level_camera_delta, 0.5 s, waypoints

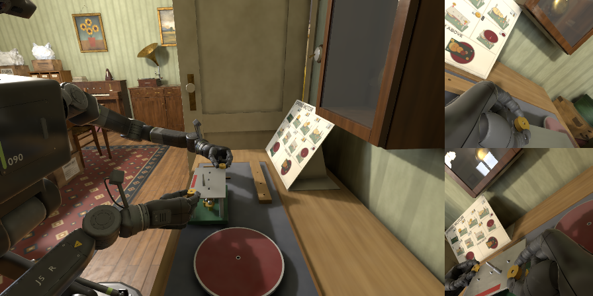R -98 322 515, 29 20 94, 96 0 -29, 9, tips 15 30 124, 15 63 125, 7 45 64, -10 41 57, -21 40 52. L -12 322 695, 6 20 -98, -100 0 -6, 9, tips 15 -31 124, 17 -64 125, 7 -44 63, -10 -42 56, -22 -42 51. Base. Camera 431, -1 35 94, 100 3 0

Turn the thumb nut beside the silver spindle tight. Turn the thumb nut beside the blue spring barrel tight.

R497500503500556500491t504533485i507466483m500500500r499500500l500501499 L503500500499557500491t504466485i505532485m500500500r499499499l501501501 B500500500
